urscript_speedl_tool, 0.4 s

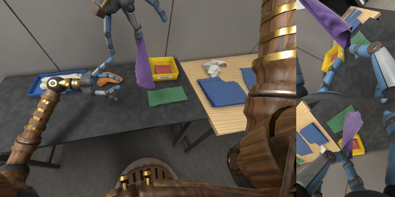R -38 209 446, 31 94 14, -42 0 91, 0, tips 0 -3 178, 115 0 177, -11 7 182, -115 0 177. L -168 456 430, 98 14 17, 17 0 -99, 32, tips 0 26 179, 146 0 158, 0 -26 179, -145 0 158. Base. Head -10 54. Camera 648, 0 81 58, 100 0 0

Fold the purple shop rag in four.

speedl(in_tool([0.000, 0.000, 0.000, 0.00, 0.00, 0.00]), a=5) # right
rq_move(255) # right
set_thumb([0.000, 0.000, 0.000]) # right
set_index([0.000, 0.000, 0.000]) # right
set_middle([0.000, 0.000, 0.000]) # right
set_ring([0.000, 0.000, 0.000]) # right
speedl(in_tool([0.000, 0.000, 0.000, 0.00, 0.00, 0.00]), a=5) # left
rq_move(213) # left
set_thumb([0.000, 0.000, 0.000]) # left
set_index([0.000, 0.000, 0.000]) # left
set_middle([0.000, 0.000, 0.000]) # left
set_ring([0.000, 0.000, 0.000]) # left
set_base([0.000, 0.000, 0.000])
set_head([0.00, 0.00])
